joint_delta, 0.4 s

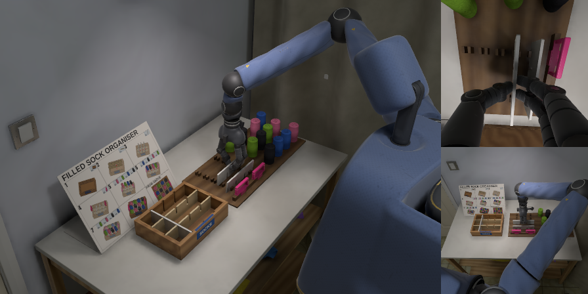R joints 111 29 -125 103 -62 12 -32, 771 -159 861, -1 0 -100, -97 -23 1, 1, tips 0 -13 176, 15 11 178, -15 10 178. Torso joints 647. Base. Camera -331 873 1960, 62 -55 -56, -66 -75 0

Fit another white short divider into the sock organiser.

R543470510517489538419499t500513494i500490496m500490496 B500500500
